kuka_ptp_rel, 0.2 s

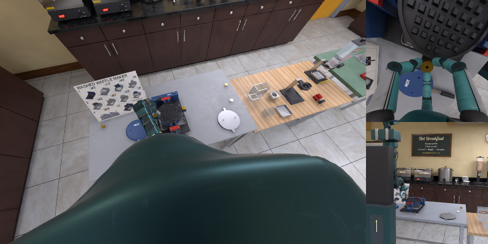R joints -13 19 80 -21 -62 -159, 551 48 134, 1 -14 -99, -99 13 -2, 25, tips 0 -21 153, 18 11 152, -18 11 153. Torso joints 832. Base. Camera 89 -18 905, 41 -13 -90, -30 -95 0

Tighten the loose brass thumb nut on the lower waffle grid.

PTP_REL {A1 -2.89, A2 2.43, A3 -4.45, A4 -13.66, A5 -6.99, A6 24.38}
GRIP(8.0)
SET_thumb({thumb_x 0.0, thumb_y 10.7, thumb_z -4.5})
SET_index({index_x -13.0, index_y -6.6, index_z -6.7})
SET_middle({middle_x 12.8, middle_y -7.4, middle_z -6.6})
